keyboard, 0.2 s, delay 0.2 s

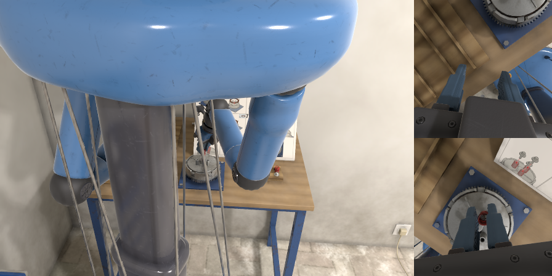R -10 808 1138, -23 94 27, 76 0 65, 16. L -158 776 1029, 14 94 31, 61 17 -77, 50. Base. Camera 920, 1 56 83, 100 -1 0

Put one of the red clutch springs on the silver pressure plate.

R> f7 x16
